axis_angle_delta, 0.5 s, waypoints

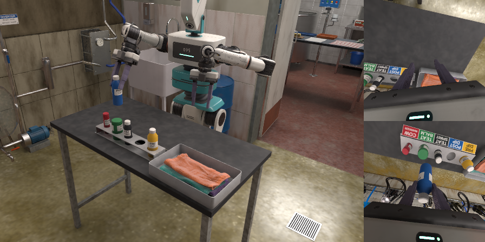R 676 -59 306, 50 -1 -87, 1 100 0, 46. L 447 277 216, 17 3 -98, -23 97 -1, 64. Base. Camera 1620 909 791, -76 -48 -45, -55 84 3

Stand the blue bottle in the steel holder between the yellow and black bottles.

right position: 0.7 9.7 -3.8; rotation: 0.02 -0.06 1.00 5.4; gripper: 3.7
left position: -1.6 2.0 0.0; rotation: 0.09 0.81 0.58 2.4
base: 0.0 0.0 0.0
